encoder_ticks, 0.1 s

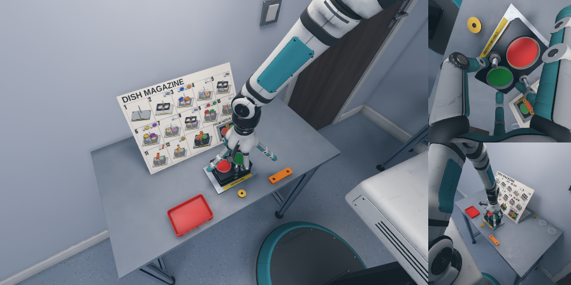R joints -37 44 110 0 26 49, 451 293 83, 0 0 -100, 98 -21 0, 68, tips 0 -44 145, 113 -37 129, 24 34 145, -24 33 145, -113 -37 129. Torso joints 805. Base. Camera 105 537 687, 57 -24 -78, -39 -92 0
1629,2544,3300,2048,2347,2604,68,0,-44,145,113,-37,129,24,34,145,-24,33,145,-113,-37,129,805,0,0,2048

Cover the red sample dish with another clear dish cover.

1630,2543,3299,2048,2348,2602,71,0,-43,145,113,-36,129,25,35,145,-26,35,145,-114,-37,128,805,0,0,2048
